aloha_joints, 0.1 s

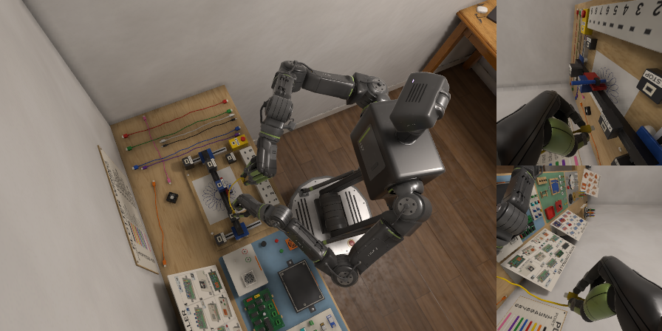R joints 104 14 -61 77 88 -65 -55, 561 80 484, 74 20 -64, -25 97 0, 2, tips 16 34 125, 16 56 127, 7 45 65, -10 42 58, -22 41 53. L joints 46 29 -48 100 39 -54 -42, 599 77 130, 71 12 -69, -20 98 -3, 1, tips 15 -35 124, 17 -56 126, 6 -45 63, -10 -42 56, -22 -41 51. Torso joints 465. Base. Camera 645 416 1424, -9 -37 -92, -98 17 3
[0.809, 0.509, -0.833, 1.747, 0.677, -0.943, -0.733, 0.01, 0.015, -0.035, 0.124, 0.017, -0.056, 0.126, 0.006, -0.045, 0.063, -0.010, -0.042, 0.056, -0.022, -0.041, 0.051, 1.812, 0.239, -1.072, 1.339, 1.540, -1.130, -0.953, 0.02, 0.016, 0.034, 0.125, 0.016, 0.056, 0.127, 0.007, 0.045, 0.065, -0.010, 0.042, 0.058, -0.022, 0.041, 0.053, 0.465, 0.000, 0.000, 0.000]

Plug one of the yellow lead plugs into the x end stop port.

[0.752, 0.489, -0.813, 1.766, 0.557, -0.921, -0.643, 0.00, 0.018, -0.049, 0.120, 0.019, -0.042, 0.120, 0.006, -0.044, 0.063, -0.010, -0.042, 0.056, -0.021, -0.041, 0.051, 1.795, 0.248, -1.077, 1.362, 1.529, -1.119, -0.945, 0.00, 0.017, 0.043, 0.122, 0.018, 0.046, 0.124, 0.007, 0.045, 0.064, -0.010, 0.042, 0.058, -0.021, 0.041, 0.053, 0.465, 0.000, 0.000, 0.000]
